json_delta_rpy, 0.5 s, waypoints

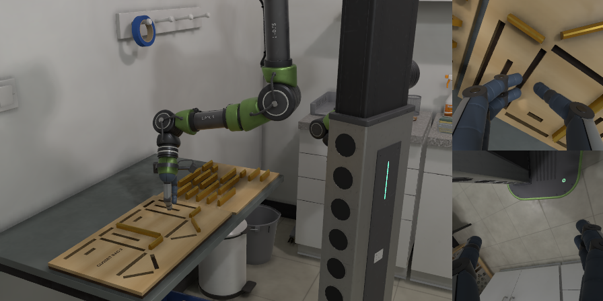R 71 -221 804, -28 0 -96, 96 0 -28, 126, tips 0 -75 146, 12 74 147, -12 74 147. L 303 388 866, 9 -7 -99, -73 68 -12, 15, tips 0 17 145, 12 -16 147, -12 -16 147. Base. Camera -803 1182 1484, 70 -64 -32, -68 -73 -1

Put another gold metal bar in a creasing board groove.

{"right": {"position": {"x": 0.1, "y": 0.4, "z": 0.1}, "rotation": {"roll": 0.1, "pitch": 0.0, "yaw": 0.0}, "index": {"index_x": 0.0, "index_y": -0.1, "index_z": 0.0}, "middle": {"middle_x": 0.0, "middle_y": -0.1, "middle_z": 0.0}}, "left": {"position": {"x": 35.9, "y": -186.2, "z": -0.8}, "rotation": {"roll": -0.6, "pitch": 0.0, "yaw": 39.1}, "thumb": {"thumb_x": 0.0, "thumb_y": -0.2, "thumb_z": 0.1}, "index": {"index_x": 0.0, "index_y": 0.3, "index_z": 0.0}, "middle": {"middle_x": 0.0, "middle_y": 0.4, "middle_z": 0.0}}, "base": {"forward": 0.0, "left": 0.1, "turn_left": 0.0}}
